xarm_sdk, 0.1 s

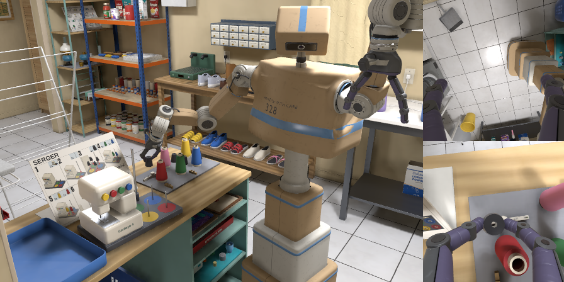R 329 -637 124, 2 -50 -86, -100 -4 -1, 23, tips 0 -19 145, 0 20 146. L 329 460 614, 0 0 -100, 0 -100 0, 126, tips 0 75 146, 0 -74 147. Base. Camera 1229 897 906, -60 -71 -37, -76 65 -2
right.set_servo_cartesian([328.8, -637.2, 124.3, -179.5, -30.4, -88.2])
right.set_gripper_position(154)
right.move_thumb(0.0, -19.3, 144.6)
right.move_index(0.0, 20.1, 145.9)
left.set_servo_cartesian([328.6, 460.0, 614.1, 180.0, 0.1, 0.0])
left.set_gripper_position(850)
left.move_thumb(0.0, 74.6, 146.0)
left.move_index(0.0, -74.1, 146.5)
base.move(0.0, 0.0, 0.0)

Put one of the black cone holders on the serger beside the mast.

right.set_servo_cartesian([361.0, -592.8, 139.5, -180.0, -30.7, -79.4])
right.set_gripper_position(56)
right.move_thumb(0.0, 8.7, 130.3)
right.move_index(0.0, -22.0, 120.6)
left.set_servo_cartesian([328.6, 460.5, 613.9, 179.9, 0.1, 0.0])
